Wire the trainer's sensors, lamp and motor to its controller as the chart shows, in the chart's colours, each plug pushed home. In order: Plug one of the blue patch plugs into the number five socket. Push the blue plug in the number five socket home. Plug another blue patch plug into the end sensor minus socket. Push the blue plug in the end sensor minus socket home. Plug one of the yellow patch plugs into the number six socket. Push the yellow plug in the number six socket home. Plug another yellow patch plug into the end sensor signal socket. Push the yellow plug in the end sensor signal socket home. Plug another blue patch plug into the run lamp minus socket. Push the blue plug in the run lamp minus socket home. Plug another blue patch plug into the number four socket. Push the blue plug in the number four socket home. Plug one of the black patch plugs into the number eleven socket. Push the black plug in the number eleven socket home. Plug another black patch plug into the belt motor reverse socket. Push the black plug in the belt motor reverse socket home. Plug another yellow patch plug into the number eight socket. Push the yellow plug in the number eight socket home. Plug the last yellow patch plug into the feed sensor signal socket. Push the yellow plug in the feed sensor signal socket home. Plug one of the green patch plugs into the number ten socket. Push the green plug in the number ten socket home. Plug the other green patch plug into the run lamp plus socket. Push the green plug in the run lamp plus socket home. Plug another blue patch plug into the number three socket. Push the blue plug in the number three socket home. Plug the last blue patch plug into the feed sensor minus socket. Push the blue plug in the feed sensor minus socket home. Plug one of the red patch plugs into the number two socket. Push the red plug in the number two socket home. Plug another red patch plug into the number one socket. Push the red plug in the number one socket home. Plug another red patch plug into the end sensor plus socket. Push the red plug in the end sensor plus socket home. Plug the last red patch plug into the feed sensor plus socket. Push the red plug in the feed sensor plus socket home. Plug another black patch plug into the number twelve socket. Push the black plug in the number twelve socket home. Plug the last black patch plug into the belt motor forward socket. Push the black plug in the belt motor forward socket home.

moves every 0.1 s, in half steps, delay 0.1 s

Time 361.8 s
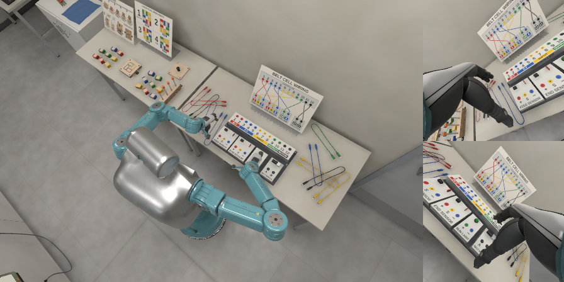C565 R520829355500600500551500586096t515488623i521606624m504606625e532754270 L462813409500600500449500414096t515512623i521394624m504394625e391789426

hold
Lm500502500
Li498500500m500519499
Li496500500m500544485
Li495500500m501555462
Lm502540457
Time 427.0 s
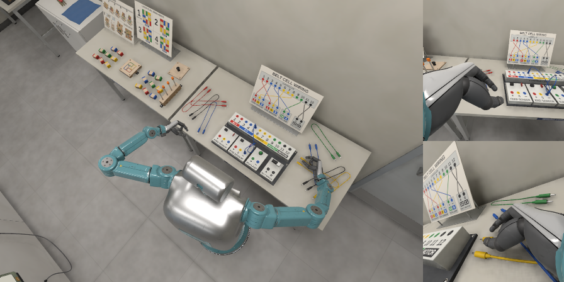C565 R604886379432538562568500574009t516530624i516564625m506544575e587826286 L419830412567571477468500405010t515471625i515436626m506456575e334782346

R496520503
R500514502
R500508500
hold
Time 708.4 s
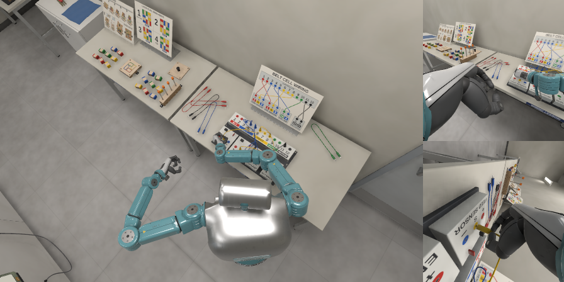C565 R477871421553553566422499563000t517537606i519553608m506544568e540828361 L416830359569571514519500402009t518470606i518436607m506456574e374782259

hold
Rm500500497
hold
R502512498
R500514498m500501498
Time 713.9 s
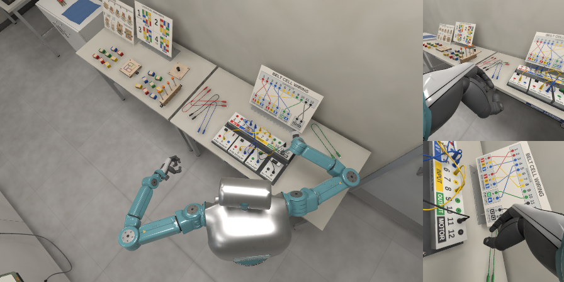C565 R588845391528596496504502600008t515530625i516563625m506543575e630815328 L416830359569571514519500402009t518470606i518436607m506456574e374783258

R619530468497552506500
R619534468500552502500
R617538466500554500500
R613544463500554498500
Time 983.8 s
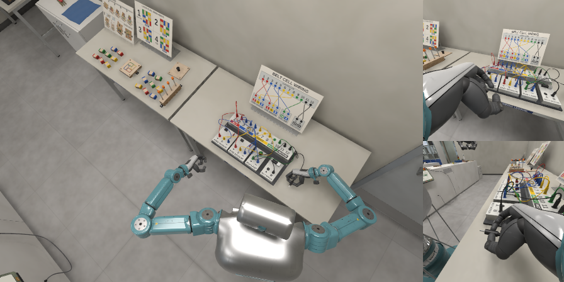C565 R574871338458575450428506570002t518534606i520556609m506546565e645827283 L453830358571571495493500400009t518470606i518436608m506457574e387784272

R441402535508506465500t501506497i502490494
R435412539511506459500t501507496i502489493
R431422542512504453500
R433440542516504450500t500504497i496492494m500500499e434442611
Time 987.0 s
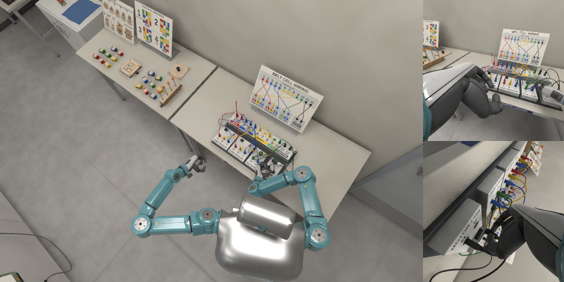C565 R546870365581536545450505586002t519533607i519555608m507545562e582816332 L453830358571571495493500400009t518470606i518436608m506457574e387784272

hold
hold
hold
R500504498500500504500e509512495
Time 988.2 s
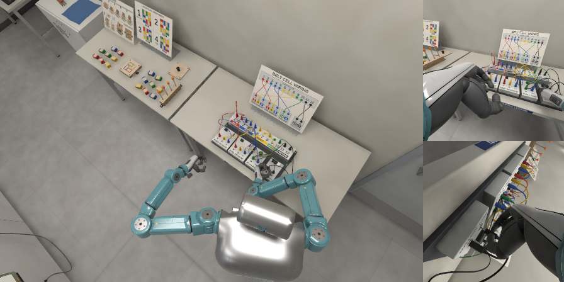C565 R545873364581533549447504585002t519533607i519555609m507545562e583823330 L453830358571571495493500400009t518470606i518436608m506457574e387784272

R500504500
R502506500
R502506500
R500506498i501494497
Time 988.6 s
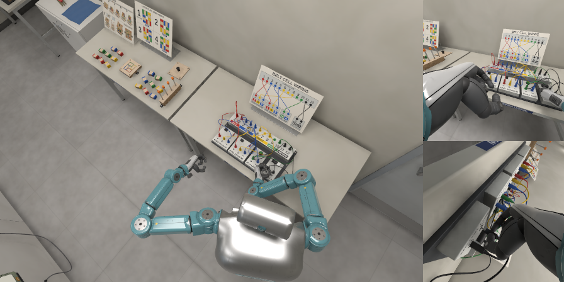C565 R545874365581533549447504585002t519533607i519555609m507545562e583823330 L453830358571571495493500400009t518470606i518436608m506457574e387784272

R500506498t500505496i501493496
R500506500t500506496i501492495
R502506500t501507495i501491494
Rt501508495i501490494
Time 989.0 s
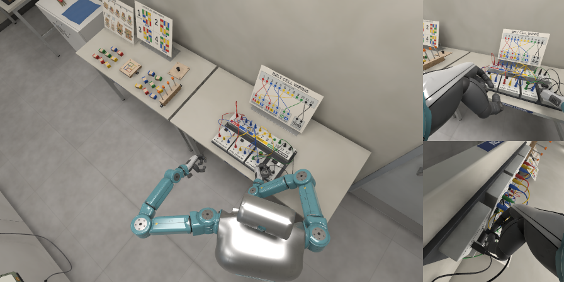C565 R545874364581533549447504585002t517533607i519556609m507545562e583824330 L453830358571571495493500400009t518470606i518436608m506457574e387784272

Rt502509494i503489493
hold
Ri502489494
hold
hold
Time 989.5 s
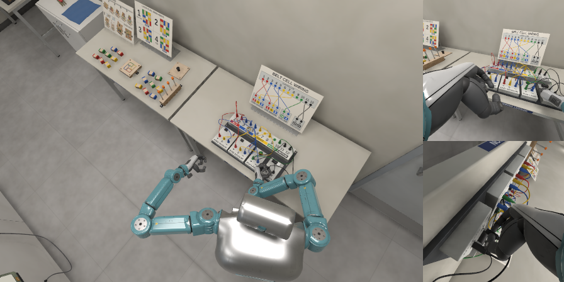C565 R546874364581533549447504585002t518533607i519555609m507545562e583824330 L453830358571571495493500400009t518470606i518436608m506457574e387784272

R500500500
R500498502
R500502502
R500504500t501506496i502492495
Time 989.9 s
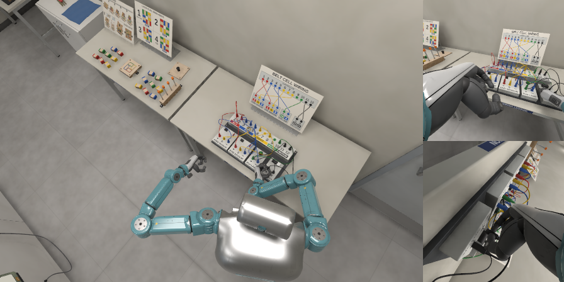C565 R546874365581533549447504585002t518533607i519555609m507545562e583824330 L453830358571571495493500400009t518470606i518436608m506457574e387784272

Rt500505497i501493496
R500506500t500506496i501491495
Rt501507496i502490494
hold
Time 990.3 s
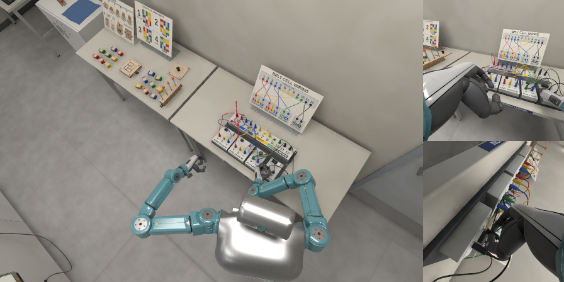C565 R545875365581533549447504585002t517534607i518555609m507545562e583824330 L453830358571571495493500400009t518470606i518436608m506457574e387784272

Rt502509495i502489493
Ri498488492
R502502496
hold
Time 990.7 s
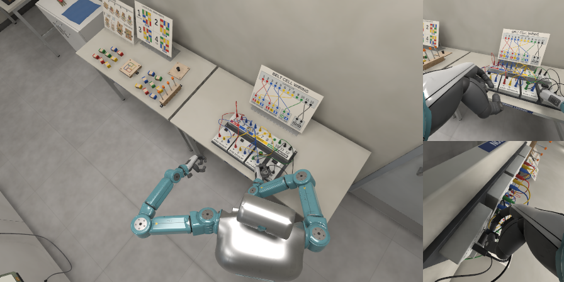C565 R545875365581533549447504585002t518534607i522556609m507545562e583824330 L453830358571571495493500400009t518470606i518436608m506457574e387784272

hold
Rt501504498i499493496
Rt501500500i500499500
Rt500499500i500501500
Rt500498500i501502500
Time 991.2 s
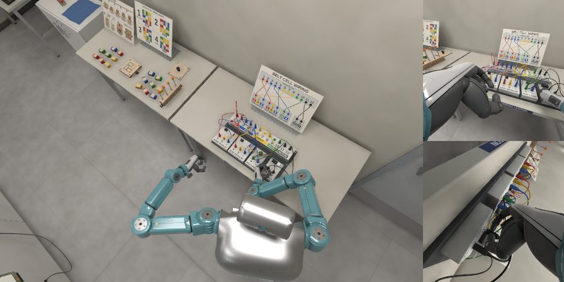C565 R545875365581533549447504585002t518533607i521556609m507545562e583824330 L453830358571571495493500400009t518470606i518436608m506457574e387784272

Rt500497501i501503500
Rt500497500i501504500m500500501
Ri499506499m500499505
Rt500500499i498504499m500498507
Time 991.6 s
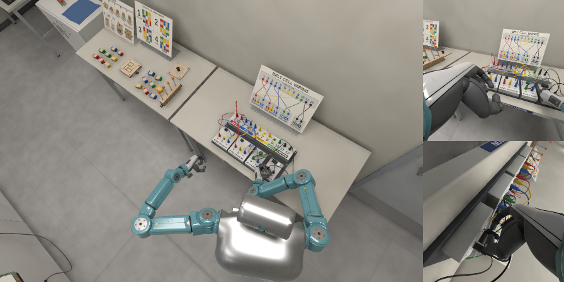C565 R546875364581533549447504585007t518531607i523559609m507545562e583824330 L453830358571571495493500400009t518470606i518436608m506457574e387784272

Ri497502499m499498507
Rt500501500m499500506
R502490500497500506500i498500500m500500505
R506476501494502519500i498500500
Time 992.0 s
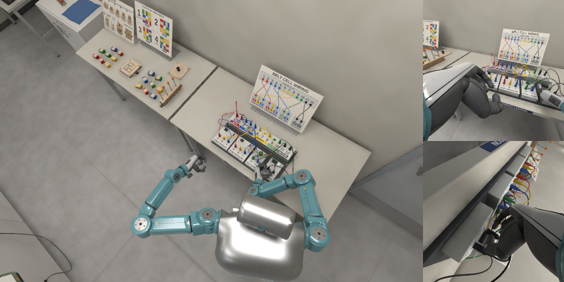C565 R545875364581533549447504585008t518530607i520563608m506543572e584824330 L453830358571571495493500400009t518470606i518436608m506457574e387784272

R508470503491504527500m500500502
R508476503490504529500
R504486500493502523500
R502494500
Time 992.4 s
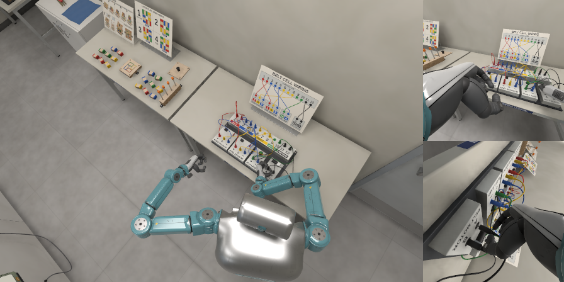C565 R547870365574551544449500586007t518531607i518563608m506543574e593821330 L453830358571571495493500400009t518470606i518436608m506457574e387784272

hold
hold
hold
Rt499504500i500496500
R498502500498500498500t499505500i500495500
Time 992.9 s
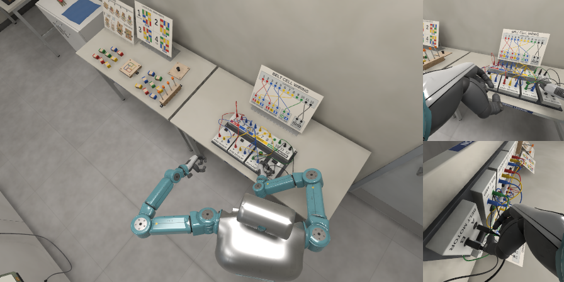C565 R547870365573553544449499586007t518531607i518563608m506543574e593821330 L453830358571571495493500400009t518470606i518436608m506457574e387784272

Ri501494500
Ri501494500
Rt500502499i501494499
Ri500494499
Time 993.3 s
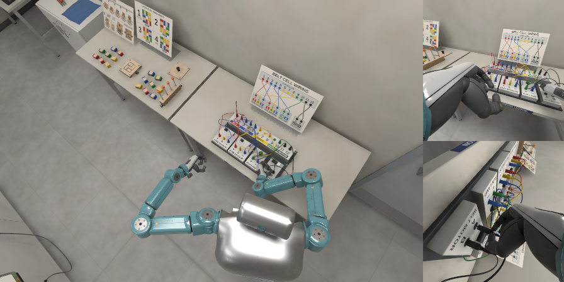C565 R546870365573553543449501586000t517535607i519556609m506543574e593821330 L453830358571571495493500400009t518470606i518436608m506457574e387784272

Rt500499498i500498498
Rt501505497i502493496m500500498
R502504500t501510495i502490494m500500497
R502506498t501511495i502489494m500500497
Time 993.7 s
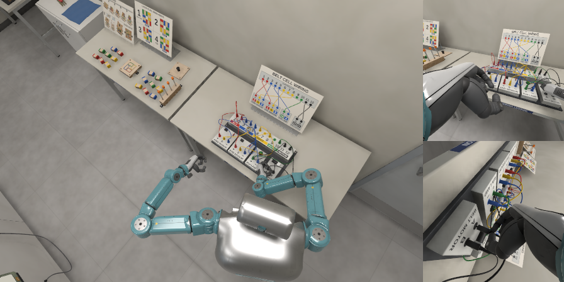C565 R546870365573553544449500586000t518536606i520553608m506543573e593821330 L453830358571571495493500400009t518470606i518436608m506457574e387784272

R502510498m500500497
R502512496m500500497
Rm500500497
Rm500500497
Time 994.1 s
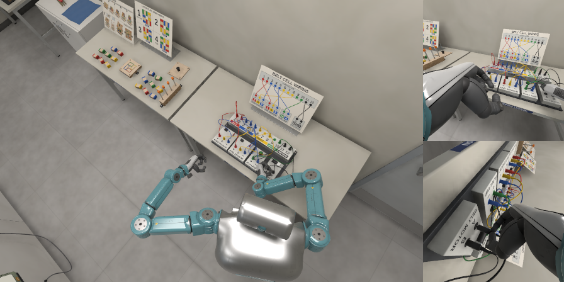C565 R546871365573553544449500586000t517537606i519553608m506543569e593822329 L453830358571571495493500400009t518470606i518436608m506457574e387784272

hold
Rm500500497
hold
R504510500m500500497
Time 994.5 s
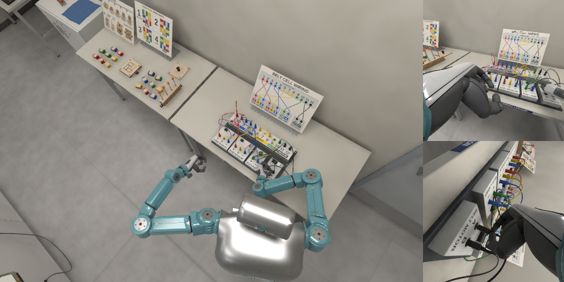C565 R546871365573553544449500586000t517537606i519553608m506543565e593822329 L453830358571571495493500400009t518470606i518436608m506457574e387784272

R504512502
R504516502
R504516498m500502499
R504518497498498500500
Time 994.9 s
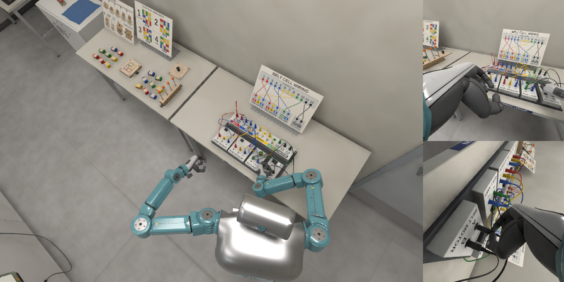C565 R547871365573553544449499586000t517537606i519553608m506544563e593822329 L453830358571571495493500400009t518470606i518436608m506457574e387784272

hold
hold
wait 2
R502506500
R500502500t501506497i501493496m500500502
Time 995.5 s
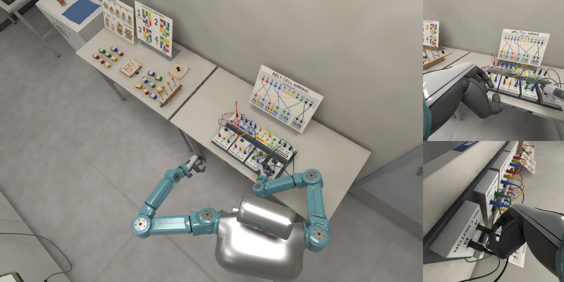C565 R547872365572553544448499586000t517537606i519553608m506545563e593822329 L453830358571571495493500400009t518470606i518436608m506457574e387784272

R498498500500500500500t501499500i500503498m500499503
R498492498t501493502i499510500m500498509
R495480495t500491502i498512500m500499505e495484505
R491468495i499509501m500500503
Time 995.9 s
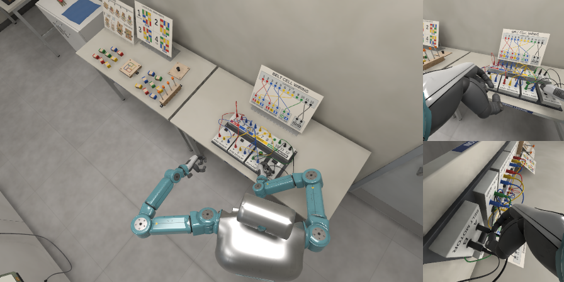C565 R546871365572553544448500586003t518533607i518559607m506543569e593821330 L453830358571571495493500400009t518470606i518436608m506457574e387784272

R485460492t500497499m500500502
R485458490t500500499m500500505
R491472495
Ri500499500
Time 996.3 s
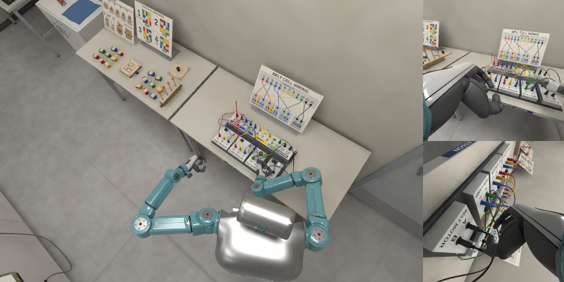C565 R544863363572553544448499585011t518529606i518566608m506543573e591818331 L453830358571571495493500400009t518470606i518436608m506457574e387784272

R500500500
hold
hold
R480484502
R462466501498500502500
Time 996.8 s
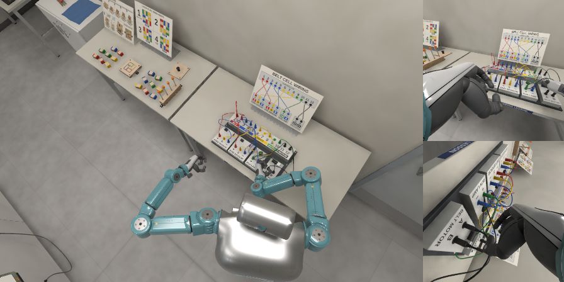C565 R543862363572553544448500586010t518529606i518565608m506544574e591818331 L453830358571571495493500400009t518470606i518436608m506457574e387784272

R468452496488504513500
R489448489477508525500
R508446483469512537500e540474501
R515446480465514542500e552452502
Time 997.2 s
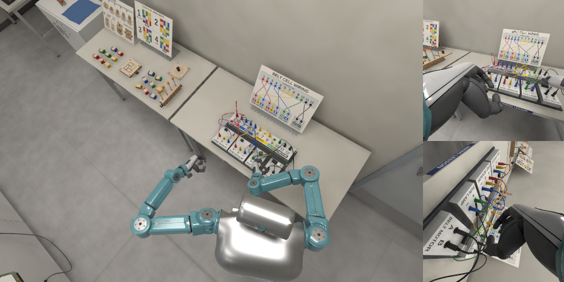C565 R538853361566566534451503587010t518529606i518565608m506544574e591814332 L453830358571571495493500400009t518470606i518436608m506457574e387784272

R516448482463516544500e559438499
R518450484462516546500e563436491
R524452489464518548500e577438481
R533454494468520549500e584456470
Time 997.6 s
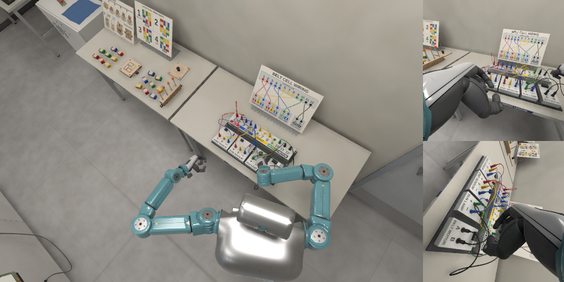C565 R541843356543590507458513590010t518529606i518565608m506544574e605801330 L453830358571571495493500400009t518470606i518436608m506457574e387784272

R544458499472522551500e592488457
R557462499476522551500
R575468497482524552500
R591474493488528553500e608544404
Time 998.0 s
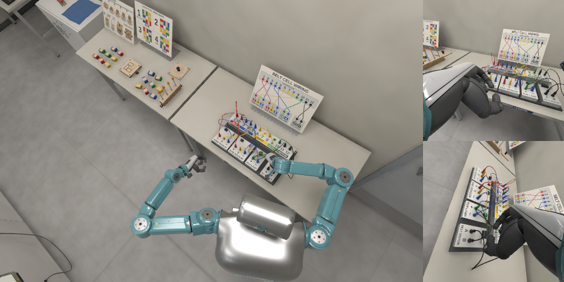C565 R549834355507598484467517593010t518529606i518565608m506544574e626802319 L453830358571571495493500400009t518470606i518436608m506457574e387784272

R609482485492530551500e611542376
R619490478496530550500e609526348
R625496467503532547500
R624498458505534543500
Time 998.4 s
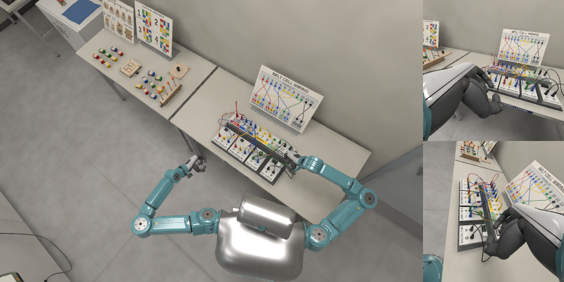C565 R568831352471594481480513597010t518529606i518565608m506544574e644808298 L453830358571571495493500400009t518470606i518436608m506457574e387784272

R612500455504530535500
R598504457505526529500
R586506458505524525500
R580504457506522521500
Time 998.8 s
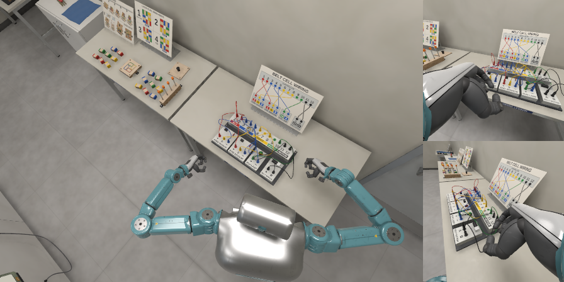C565 R590830344444583494499507600010t518529606i518565608m506544574e655800261 L453830358571571495493500400009t518470606i518436608m506457574e387784272

R576502457508524519500e476430394
R571502458508524517500e471446408
R561500465509524513500e471464426
R545498473507520509500e476484445
